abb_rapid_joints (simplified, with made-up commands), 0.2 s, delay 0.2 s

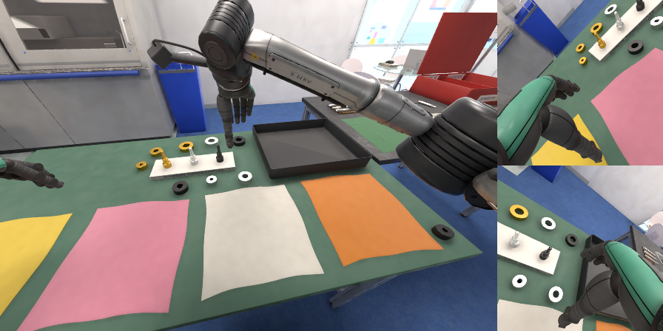R joints 105 15 -71 92 -124 98 -111, 561 42 191, 0 0 -100, 100 0 0, 96, tips 15 -12 123, 21 106 124, 4 106 125, -13 107 122, -28 104 102. L joints 1 50 54 139 71 -107 15, 361 393 149, 0 0 -100, -100 0 0, 96, tips 15 12 123, 21 -106 124, 4 -106 125, -13 -107 122, -28 -104 102. Torso joints 167. Base. Head 0 28. Camera 191 0 396, 75 0 -66, 0 -100 0
T_ROB_R: MoveAbsJ [104.8,14.9,-70.9,92.1,-123.8,98.5,-111.2], v10, fine, tool0;
T_ROB_R: g_MoveTo 96.0;
T_ROB_R: Set_thumb [14.9,-12.0,123.1];
T_ROB_R: Set_index [21.1,105.6,124.2];
T_ROB_R: Set_middle [3.9,106.3,125.3];
T_ROB_R: Set_ring [-12.6,106.7,121.6];
T_ROB_R: Set_little [-28.2,104.3,102.2];
T_ROB_L: MoveAbsJ [0.9,50.3,53.5,138.8,71.3,-106.7,14.6], v10, fine, tool0;
T_ROB_L: g_MoveTo 96.0;
T_ROB_L: Set_thumb [15.1,12.0,123.1];
T_ROB_L: Set_index [21.1,-105.7,124.2];
T_ROB_L: Set_middle [4.0,-106.2,125.3];
T_ROB_L: Set_ring [-12.5,-106.9,121.5];
T_ROB_L: Set_little [-28.1,-104.4,102.2];
Set_torso [167.0];
Set_base [0.0,0.0,0.0];
Set_head [0.0,28.1];

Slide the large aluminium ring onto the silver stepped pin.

T_ROB_R: MoveAbsJ [104.7,15.9,-70.6,93.2,-123.7,98.5,-111.1], v400, fine, tool0;
T_ROB_L: MoveAbsJ [1.2,50.8,53.3,139.6,71.5,-106.9,15.6], v300, fine, tool0;
Set_base [17.6,75.9,9.2];
